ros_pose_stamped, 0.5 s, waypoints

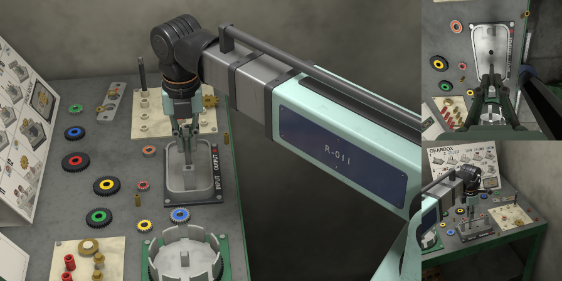R 611 -147 107, 0 0 -100, -80 -60 0, 11. Base. Camera -43 654 934, 47 -63 -62, -83 -56 -5
pose: {position: {x: 0.6105, y: -0.1474, z: 0.1066}, orientation: {x: -0.896, y: 0.445, z: -0.003, w: 0.000}}
gripper: {position: 0.0107}
base: {forward: 0.0000, left: 0.0000, turn_left: 0.000}

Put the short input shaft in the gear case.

pose: {position: {x: 0.6106, y: -0.1475, z: 0.0897}, orientation: {x: -0.896, y: 0.445, z: -0.003, w: 0.000}}
gripper: {position: 0.0005}
base: {forward: 0.0001, left: -0.0001, turn_left: 0.000}
